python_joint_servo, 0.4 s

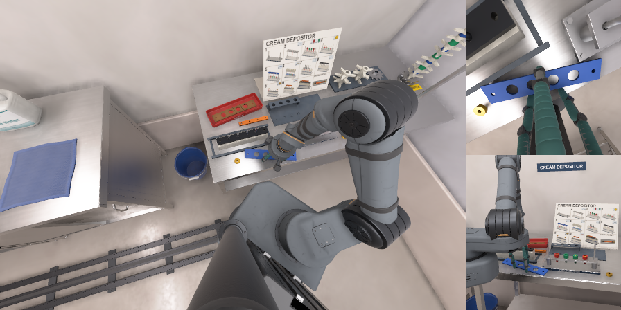R joints 36 -104 40 128 -32 7 31, 329 208 20, 10 10 -99, 90 -44 4, 71. Torso joints 738. Base. Camera -15 202 765, 29 21 -93, 59 -81 0
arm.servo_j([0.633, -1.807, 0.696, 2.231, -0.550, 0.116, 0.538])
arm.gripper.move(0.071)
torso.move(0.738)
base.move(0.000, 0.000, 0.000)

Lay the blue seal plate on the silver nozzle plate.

arm.servo_j([0.356, -1.507, 0.362, 2.419, -0.269, 0.281, 0.137])
arm.gripper.move(0.057)
